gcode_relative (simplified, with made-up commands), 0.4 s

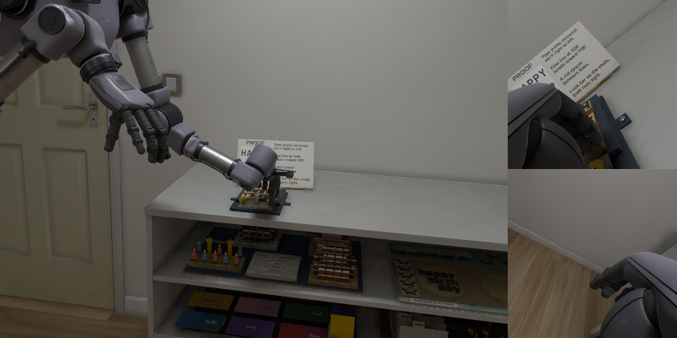R 430 -247 345, 0 0 -100, 100 0 0, 96, tips 15 -12 123, 26 105 124, 5 106 125, -16 106 122, -40 102 103. L 401 479 44, -6 25 -97, 24 -93 -26, 33, tips 17 -22 125, 23 -70 126, 5 -70 125, -11 -40 66, -27 -38 59. Base. Camera 995 -967 558, -40 88 -26, 90 43 4

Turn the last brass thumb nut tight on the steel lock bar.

T2 G91 G1 X-3.5 Y-2.5 Z0.4 A0.0 B0.0 C0.0 S31.1
T2 M100 (thumb) -2.0 -0.6 -0.1
